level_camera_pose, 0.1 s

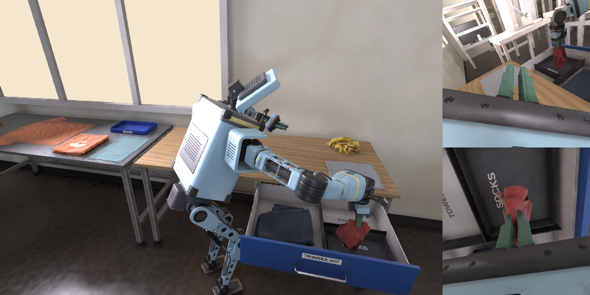R 596 828 882, 9 99 -6, -24 -4 -97, 7. L 382 592 1475, 71 5 -70, -62 51 -59, 9. Base. Camera 1031, -1 44 90, 100 3 0
R649707470509599494476496403007 L596648619571505430438551441009 B500500500

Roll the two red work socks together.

R649701473508599493476495403007 L596648619571505430438551441010
